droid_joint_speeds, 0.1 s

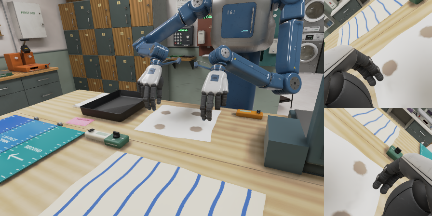R joints 23 58 -42 120 30 -66 48, 643 -313 68, 0 0 -100, 100 7 0, 66, tips 22 23 177, 34 110 178, 9 110 178, -14 57 94, -31 55 85. L joints 20 7 -46 111 -9 -96 49, 623 -41 50, -1 0 -100, -100 -7 1, 66, tips 21 -23 177, 34 -110 178, 9 -110 178, -14 -57 94, -30 -55 85. Torso joints 518. Camera 1476 151 417, -83 -42 -37, -44 90 -4

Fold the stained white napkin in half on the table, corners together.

[-0.11, -0.08, -0.05, -0.14, -0.16, 0.15, 0.00, 0.51, 0.000, 0.000, 0.000, 0.000, 0.000, 0.000, 0.000, 0.000, 0.000, 0.000, 0.000, 0.000, 0.000, 0.000, 0.000, -0.06, 0.02, -0.02, -0.06, -0.03, 0.11, 0.03, 0.52, 0.000, 0.000, 0.000, 0.000, 0.000, 0.000, 0.000, 0.000, 0.000, 0.000, 0.000, 0.000, 0.000, 0.000, 0.000, 0.000]
